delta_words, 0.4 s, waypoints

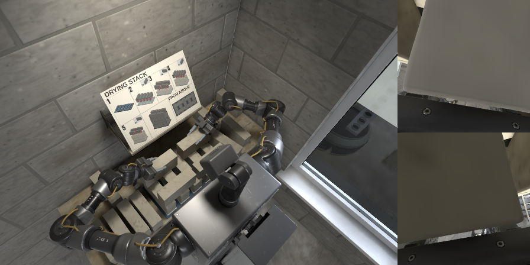R 35 1157 738, -62 54 -57, 67 -1 -74, 60. L -136 1156 581, 61 55 56, -68 0 73, 60. Base. Camera 2068, 5 83 56, 100 -5 0

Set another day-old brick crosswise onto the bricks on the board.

R right 2 up 4 near 14 tipleft 1 close 10 L right 13 up 3 near 3 tipaway 0 close 10 B500500500
